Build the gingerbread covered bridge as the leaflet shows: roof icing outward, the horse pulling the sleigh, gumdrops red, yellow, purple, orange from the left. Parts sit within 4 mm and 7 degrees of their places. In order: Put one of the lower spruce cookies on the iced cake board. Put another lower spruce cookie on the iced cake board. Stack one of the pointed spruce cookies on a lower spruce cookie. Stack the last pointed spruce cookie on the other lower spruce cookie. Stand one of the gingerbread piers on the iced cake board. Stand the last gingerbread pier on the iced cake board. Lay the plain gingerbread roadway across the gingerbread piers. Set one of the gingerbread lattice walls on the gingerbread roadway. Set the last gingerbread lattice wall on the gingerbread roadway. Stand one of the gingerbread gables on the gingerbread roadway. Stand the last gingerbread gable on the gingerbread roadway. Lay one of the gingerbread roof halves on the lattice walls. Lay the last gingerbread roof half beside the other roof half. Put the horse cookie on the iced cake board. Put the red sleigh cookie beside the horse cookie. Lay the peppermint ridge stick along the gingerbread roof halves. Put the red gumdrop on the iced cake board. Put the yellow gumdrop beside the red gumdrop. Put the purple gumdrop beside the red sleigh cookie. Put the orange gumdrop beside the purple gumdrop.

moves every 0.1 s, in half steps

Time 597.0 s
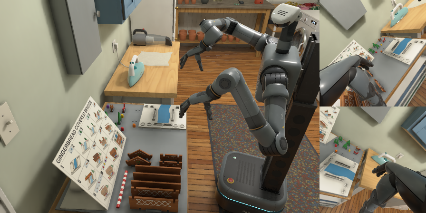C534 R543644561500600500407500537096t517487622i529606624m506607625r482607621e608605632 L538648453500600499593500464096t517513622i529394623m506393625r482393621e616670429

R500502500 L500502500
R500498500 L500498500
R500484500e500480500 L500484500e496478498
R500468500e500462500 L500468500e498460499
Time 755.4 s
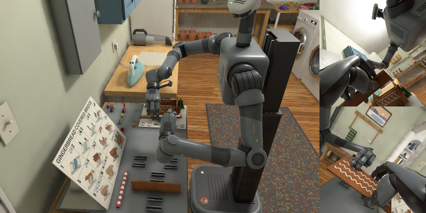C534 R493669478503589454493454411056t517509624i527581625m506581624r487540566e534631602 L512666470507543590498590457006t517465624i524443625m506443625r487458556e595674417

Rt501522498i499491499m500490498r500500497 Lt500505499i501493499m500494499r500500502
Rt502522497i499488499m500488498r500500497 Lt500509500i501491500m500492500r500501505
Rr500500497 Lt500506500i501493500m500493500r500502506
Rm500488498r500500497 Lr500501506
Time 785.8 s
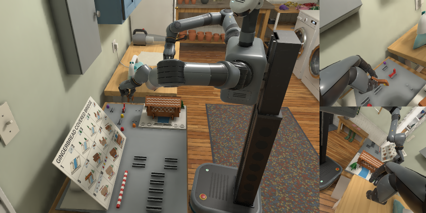C534 R513656598500600500473500404024t517527623i525567625m506567624r487540567e607592636 L454667523495598517594511467000t516463623i524446625m506456564r487458557e513588431

L598476444498562504500
L597476443497564505500e557472433
L597476443497564505500e560460448
L596480445496562503500e559456462
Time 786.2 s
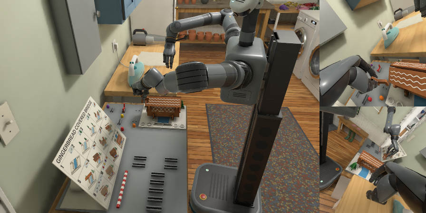C534 R513655598500600500473500404024t517527623i525567625m506567624r487540567e607592636 L472662513497599516572514432000t516463623i524446625m506456564r487458557e528582411

L586500451498554504500e545474472
L576522457498548504500e526490485
L555552470499534502500e495508502
L532578488500518500500e462528516
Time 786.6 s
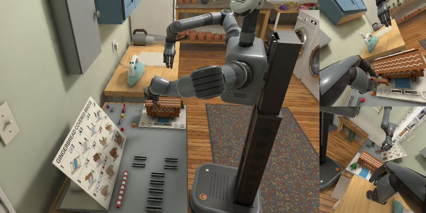C534 R514655598500600500473500404024t517527623i525567625m506567624r487540567e607592636 L488667504498599516543515411000t516463623i524446625m506456564r487458557e539582403

L514592496499508497500e445548522
L508594502
L506582510
L508566515
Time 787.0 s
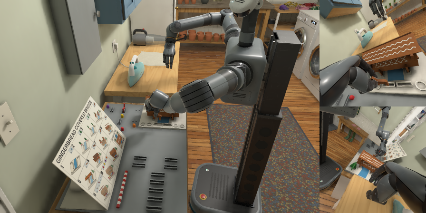C534 R513655598500600500473500404024t517527623i525567625m506567624r487540567e607592636 L489686505500599515541513410000t516463623i524446625m506456564r487458557e532595404

L507550520502500501500
L506540522
L504524514
Lt503491497m500499499r500499499
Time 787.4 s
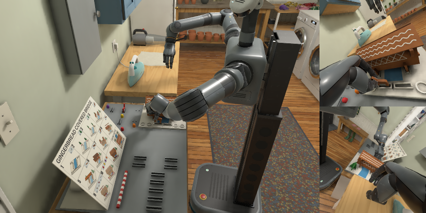C534 R513656598500600500473500404024t517527623i525567625m506567624r487540567e607592636 L489692509500599515541514410000t516463623i524446625m506456564r487458557e528604405

hold
hold
hold
hold
L504504500
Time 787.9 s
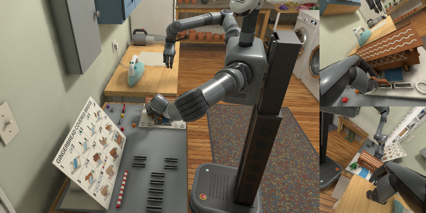C534 R513656598500600500473500404024t517527623i525567625m506567624r487540567e607592636 L489692508500599515541514410000t516463623i524446625m506455563r486457556e529604405

L506506501
hold
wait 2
L503504499
L503506499501500498500
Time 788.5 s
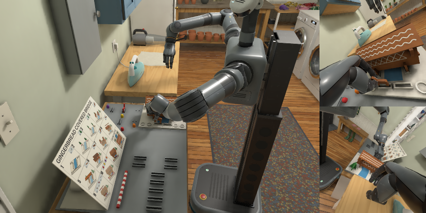C534 R514656598500600500473500404024t517527623i525567625m506567624r487540567e607592636 L489693508500599515541514410000t516463623i524446625m506455563r486457556e528605405

L503508499
L502508496499500497500
L504510497
L504512500
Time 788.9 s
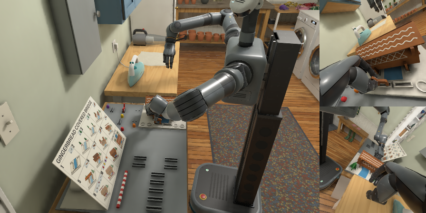C534 R514655598500600500473500404024t517527623i525567625m506567624r487540567e607592636 L488694508502599515541513410000t516463623i524446625m506455563r486457556e528605406

L506512501
L509510500
L509510500502502496500
L504512502501502489500
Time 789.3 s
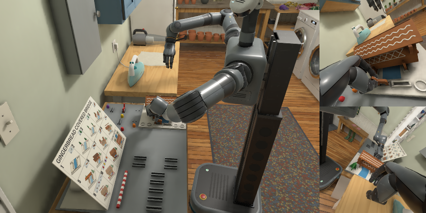C534 R514655598500600500473500404024t517527623i525567625m506567624r487540567e607592636 L489696508503599515541513410000t517463623i524446625m506455563r486457556e527606406

L499514502499502486500
L499514502498502483500
L496514498497500485500
L500510496498500492500
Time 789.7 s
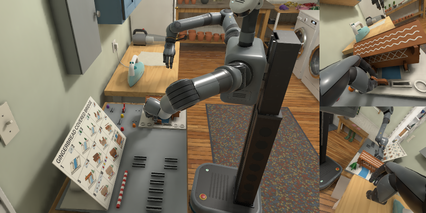C534 R513656598500600500473500404024t517527623i525567625m506567624r487540567e607592636 L488697509514598515541508409000t516462623i524445625m506455563r486457556e521598414

hold
hold
hold
L504504500
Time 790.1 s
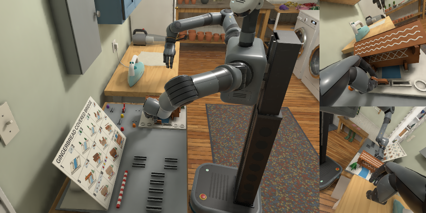C534 R514655598500600500473500404024t517527623i525567625m506567624r487540567e607592636 L488697509515598515541507409000t517462623i524445625m506455563r486457556e521596415

hold
hold
hold
L504502500
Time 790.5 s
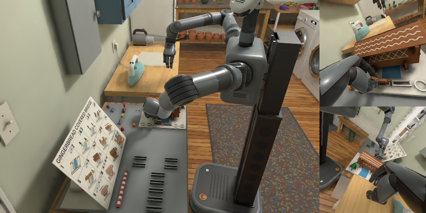C534 R514655598500600500473500404024t517527623i525567625m506567624r487540567e607592636 L487697509515598514541507409000t517462623i524445625m506455563r486457556e520596415

hold
Lt504492498i499510496
hold
Li499509496
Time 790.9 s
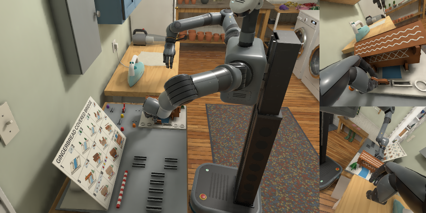C534 R514656598500600500473500404024t517527623i525567625m506567624r487540567e607592636 L487697509515598514541507409000t517463623i524446625m506455563r486457556e520596415

Lt501496499i499504499
Lt499499499i500499500
Lt499500499i500499500
Lt500501500i500498500
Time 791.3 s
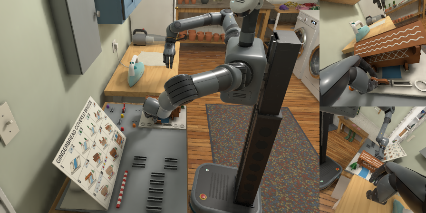C534 R514655598500600500473500404024t517527623i525567625m506567624r487540567e607592636 L487697509515598514541507409000t516464623i524444625m506455563r486457556e520596415

Lt501502500i500498500
Lt501503500i501497500
Lt500505500i500495500m500501505r500502504
Lm500500506r500501505
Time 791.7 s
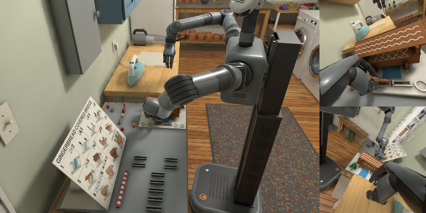C534 R514655598500600500473500404024t517527623i525567625m506567624r487540567e607592636 L487697509515598514541507409003t517467623i525441625m506455564r486458557e520596415

Li500497500m500500506r500500506
Lm500500506r500501506
L506494497i500499500m500501505
L507478492m500501504r500501503
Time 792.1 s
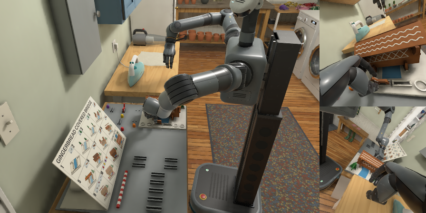C534 R513656598500600500473500404024t517527623i525567625m506567624r487540567e607592636 L487696508515598514541507409006t516470623i525438625m506456573r487459565e521595415

L506464485
L506458476r500500501
L503460477
L499464488
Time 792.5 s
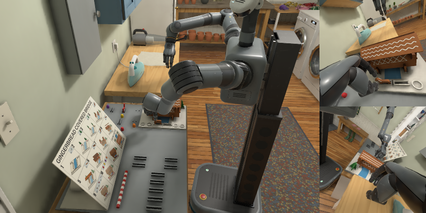C534 R514655598500600500473500404024t517527623i525567625m506567624r487540567e607592636 L487687504515598515541508409006t516470623i525437625m506457575r487459566e524583416

L501468498e494470524
L503470499500498500500e496496507
L501470498498494499500t500501500e496496507
L487458511497482501500e492484519
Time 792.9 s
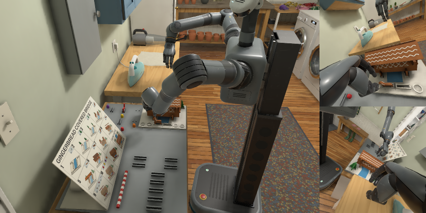C534 R513655598500600500473500404024t517527623i525567625m506567624r487540567e607592636 L487679504514598515543508410006t516470623i525437625m506457575r487459566e527578415

L475448525496470500500e487474532
L462460541496458500500
L447486551495446502500
L443504560494442503500
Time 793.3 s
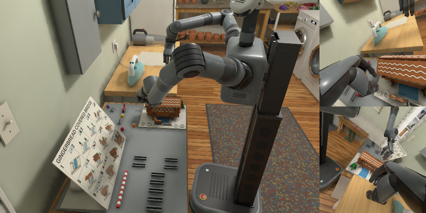C534 R514655598500600500473500404024t517527623i525567625m506567624r487540567e607592636 L478671513509598515568505427007t516471623i525437625m506457575r487459566e525571423

L440510561494440503500
L442512562494438503500e447504615
L442514562493438505500e448524608
L443516560493438505500e450542605
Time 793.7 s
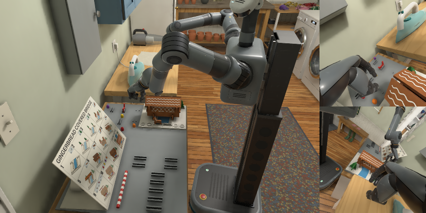C534 R514655598500600500473500404024t517527623i525567625m506567624r487540567e607592636 L463673527500599513593504464007t516471623i525437625m506456575r487459566e515570444

L443516563494438503500e454560602
L443516563494438503500e460572608
L443516563494438503500
L446522562494440503500
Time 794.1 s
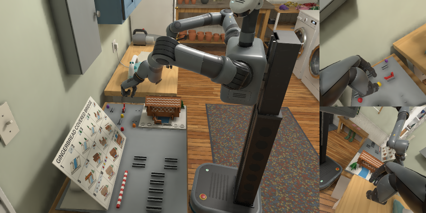C534 R513655598500600500473500404024t517527623i525567625m506567624r487540567e607592636 L449675540493599508599506510007t516471623i525437625m506456575r487459566e508580465

L449530561494442503500
L464550549496454503500
L482570529497470501500
L495570509497484501500
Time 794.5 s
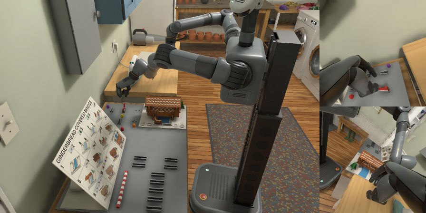C534 R514656598500600500473500404024t517527623i525567625m506567624r487540567e607592636 L439685551490600501591508542007t516471623i525437625m506456575r487459566e509597487

L504556497e508566536
L507536495
hold
hold
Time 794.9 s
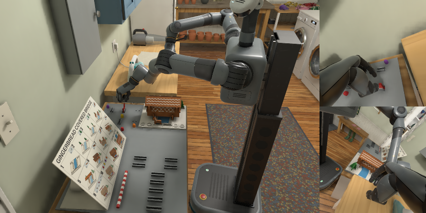C534 R514655598500600500473500404024t517527623i525567625m506567624r487540567e607592636 L439692551490600500589509544007t516471623i525437625m506456575r487459566e510603491

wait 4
L505500496
hold
hold
Re473514504 L507512499e502540508
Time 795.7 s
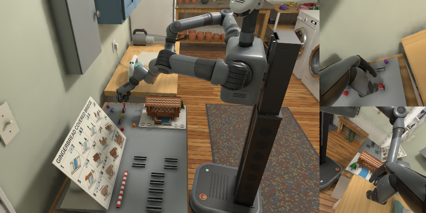C534 R514656598500600500473500404024t517527623i525567625m506567624r487540567e607592636 L439693551490600501589508544007t516471623i525437625m506456575r487459566e510603490

L511526501502502501500e502556505
L511534501
L505530498t501498500i500502500
L505520498t501496500i500505500
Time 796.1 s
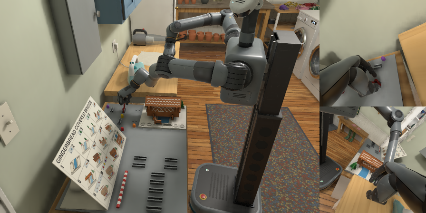C534 R513656598500600500473500404024t517527623i525567625m506567624r487540567e607593636 L439699552490600501590508543007t516470623i525438625m506456575r487459566e510609490

L505510496
Lt500497500i500505500
Lt500497500i500505500
Li500505500
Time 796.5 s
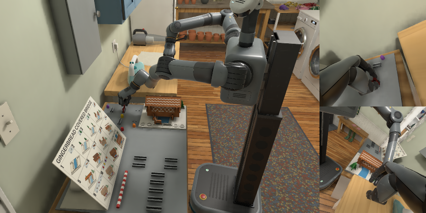C534 R514655598500600500473500404024t517527623i525567625m506567624r487540567e607593636 L439700552490599501590508543000t517466623i524444625m506456575r487459566e510610490

Lt500497501i500506500
Lt500499500i500503499
Lt501495498i500506497m500500499r500500499
Lt501491496i499509495m500500497r500500497
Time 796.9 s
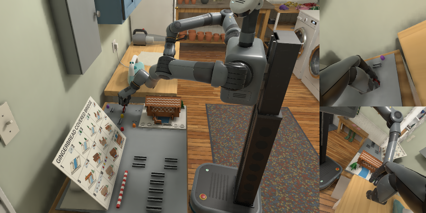C534 R514655598500600500473500404024t517527623i525567625m506567624r487540567e607593636 L439700552490599501590509543000t517466624i524447626m506456575r487459566e510610490

Lt501489496i499508495
L505496496i499510496m500500497r500500497
L505482496m500500497r500500497
L505462496t503491498m500500497
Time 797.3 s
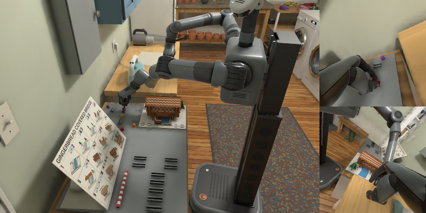C534 R513656598500600500473500404024t517527623i525567625m506567624r487540567e607593636 L440699552490599501590508543000t516464622i524447625m506456570r487459562e510609490

L505442496m500500497r500500497
L505426496
L503410495m500500497r500499497e501460498
L505400496e503456499
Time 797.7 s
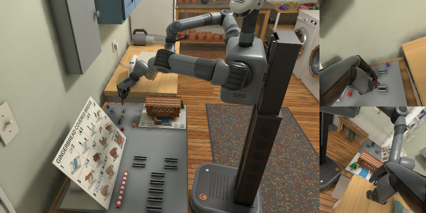C534 R513655598500600500473500404024t517527623i525567625m506567624r487540567e607592636 L440683551490599502590508543000t516464623i524447625m506456567r487459559e509598486

L505402496m500500497r500499498e505462498
L505410496
L504428497
L504452497m500499499r500499499
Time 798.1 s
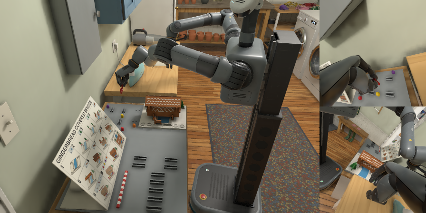C534 R514655598500600500473500404024t517527623i525567625m506567624r487540567e607593636 L440663551490599502590508543000t516464623i524447625m506456564r487458557e510587482

L504478497
hold
hold
B500500501
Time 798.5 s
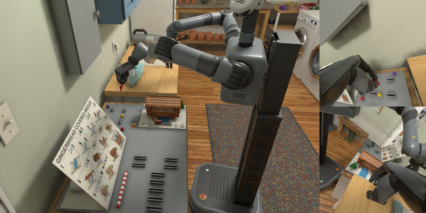C534 R513656598500600500473500404024t517527623i525567625m506567624r487540567e607593636 L440660551490599502590508543000t516464623i524447625m506455564r486457556e510585482

B500500509
B499500524
R502500496 L503500495 B499500541
L501500489 B499500555
